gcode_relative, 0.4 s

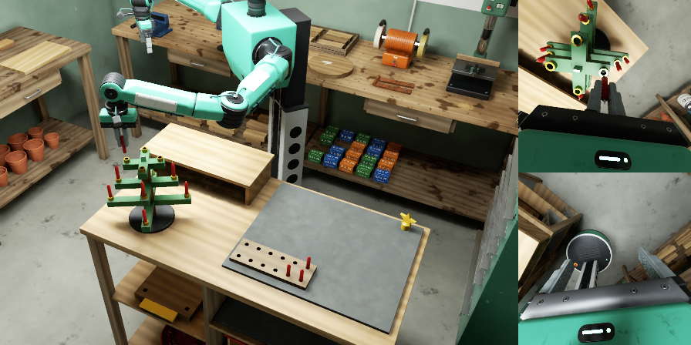R 463 -281 367, 0 0 -100, 0 -100 0, 110. L 714 400 349, 0 -1 -100, 93 -37 0, 11. Base. Camera 882 1819 1319, -33 -71 -62, -91 41 2

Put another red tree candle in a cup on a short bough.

T1 G91 G1 X-0.6 Y1.3 Z0.5
T2 G91 G1 X-1.2 Y0.7 Z-7.0 A0.0 B0.0 C0.0 S0.0
